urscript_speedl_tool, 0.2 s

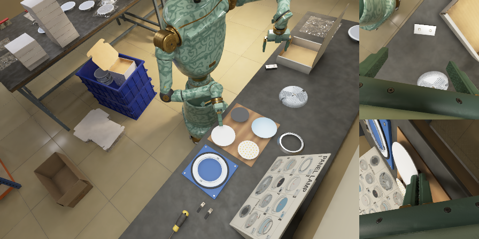R 64 1062 639, 7 56 -82, -5 83 56, 3. L 424 903 1033, 1 100 -1, 99 -1 -15, 110. Base. Camera 1087, -14 83 54, 99 17 0

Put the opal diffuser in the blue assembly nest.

speedl(in_tool([-0.002, -0.059, -0.028, 0.24, 0.01, -0.01]), a=5) # right
rq_move(251) # right
speedl(in_tool([0.000, 0.000, 0.000, 0.00, 0.00, 0.00]), a=5) # left
rq_move(0) # left
set_base([0.000, 0.000, 0.00])
